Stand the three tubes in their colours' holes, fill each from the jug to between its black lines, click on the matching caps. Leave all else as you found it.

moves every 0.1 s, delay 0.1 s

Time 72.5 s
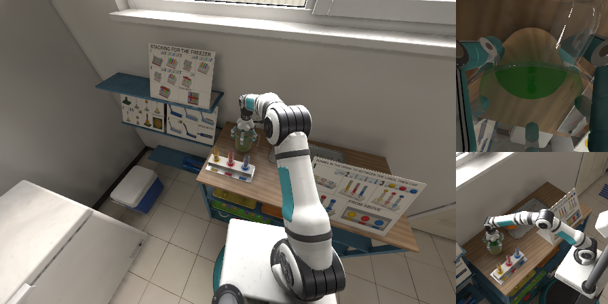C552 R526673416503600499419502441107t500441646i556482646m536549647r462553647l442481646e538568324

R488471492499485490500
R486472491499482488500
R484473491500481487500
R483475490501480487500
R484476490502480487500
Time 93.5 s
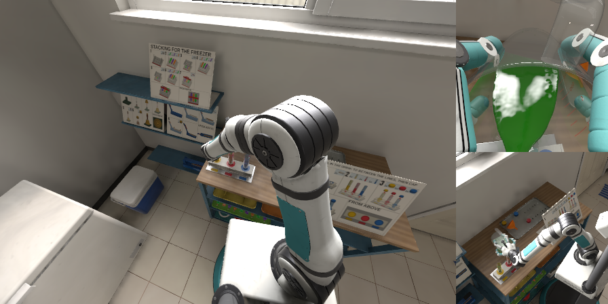C552 R515643390552540575551556435107t500441646i555482646m536548647r461552647l442481646e522541288

hold
R501498499501500499500
hold
hold
R501497498501500500500
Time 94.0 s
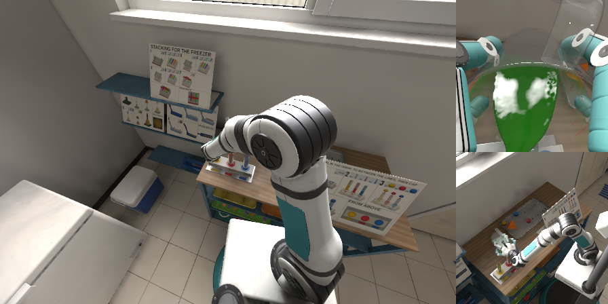C552 R515643390552540575551556435107t500441646i555482646m536548647r461552647l442481646e522541288

Ri452513482l550517482
hold
R501498499501500500500
hold
hold
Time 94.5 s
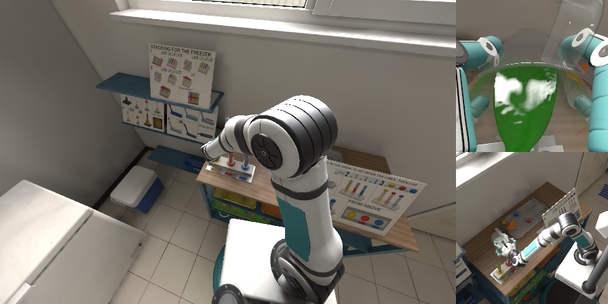C552 R515643390552539576551557435107t500441646i555482646m536548647r461552647l442481646e522541288

R501498498501500499500
hold
hold
hold
R500500499498500502500
